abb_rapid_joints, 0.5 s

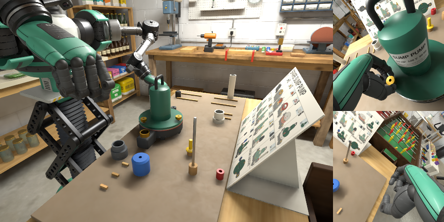R joints 86 73 -63 100 78 -75 22, 535 -359 1125, 0 1 -100, 100 7 0, 14, tips 18 26 107, 17 68 108, 7 43 74, -10 41 66, -22 39 60. L joints 95 52 -114 130 30 -72 109, 436 114 912, 11 -12 -99, -98 -20 -8, 16, tips 16 -29 124, 23 -61 125, 6 -59 124, -10 -40 62, -21 -40 56. Torso joints 291. Base. Camera 793 -582 1254, -38 82 -43, 91 41 -3
T_ROB_R: MoveAbsJ [86.1,73.3,-62.6,99.9,77.8,-75.0,21.7], vmax, fine, tool0;
T_ROB_R: g_MoveTo 14.0;
T_ROB_R: Set_thumb [17.6,26.4,106.6];
T_ROB_R: Set_index [17.5,67.7,107.9];
T_ROB_R: Set_middle [6.5,43.3,74.5];
T_ROB_R: Set_ring [-10.0,40.6,65.9];
T_ROB_R: Set_little [-21.7,38.7,59.7];
T_ROB_L: MoveAbsJ [94.7,51.6,-113.5,130.3,30.1,-72.2,109.1], vmax, fine, tool0;
T_ROB_L: g_MoveTo 15.9;
T_ROB_L: Set_thumb [16.2,-29.4,124.1];
T_ROB_L: Set_index [23.3,-61.1,125.0];
T_ROB_L: Set_middle [5.9,-59.4,124.4];
T_ROB_L: Set_ring [-10.2,-39.9,62.3];
T_ROB_L: Set_little [-21.0,-40.0,56.1];
Set_torso [290.8];
Set_base [0.0,0.0,0.0];

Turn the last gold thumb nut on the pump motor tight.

T_ROB_R: MoveAbsJ [86.1,73.3,-62.6,100.0,77.8,-75.0,21.7], vmax, fine, tool0;
T_ROB_R: g_MoveTo 14.3;
T_ROB_R: Set_thumb [17.6,26.5,106.6];
T_ROB_R: Set_index [17.6,67.5,107.9];
T_ROB_R: Set_middle [6.5,43.3,73.7];
T_ROB_R: Set_ring [-10.0,40.4,65.5];
T_ROB_R: Set_little [-21.5,38.6,59.7];
T_ROB_L: MoveAbsJ [97.8,60.8,-116.5,129.4,33.0,-47.8,83.8], vmax, fine, tool0;
T_ROB_L: g_MoveTo 0.8;
T_ROB_L: Set_thumb [15.5,-53.1,116.2];
T_ROB_L: Set_index [21.8,-50.2,121.1];
T_ROB_L: Set_middle [5.9,-50.0,120.6];
T_ROB_L: Set_ring [-10.1,-40.4,58.1];
T_ROB_L: Set_little [-21.2,-40.3,52.8];
Set_base [0.1,0.0,0.0];
